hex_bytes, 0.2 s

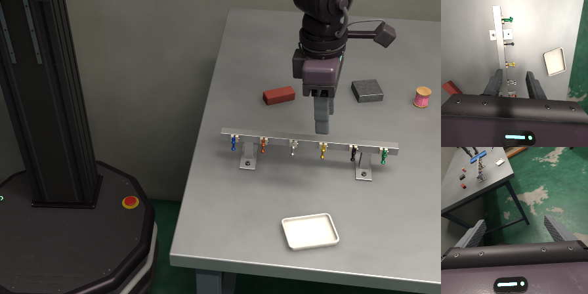R -541 575 687, 85 52 -12, -30 28 -91, 110. L 165 625 757, 11 99 -8, -27 -5 -96, 43. Camera 754, 0 67 74, 100 0 0

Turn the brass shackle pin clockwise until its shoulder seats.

8008008008008008000007997E167E76498E8034EF
